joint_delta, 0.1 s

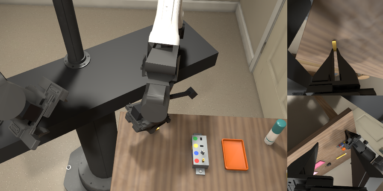R joints 20 -20 119 58 62 5, 243 -145 186, 16 56 -81, -39 79 47, 75. L joints 40 13 122 31 76 -44, 301 81 18, 3 -34 -94, 100 7 0, 7. Camera 652 -153 708, -53 31 -79, 50 86 0

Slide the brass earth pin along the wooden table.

L494514479545469354496
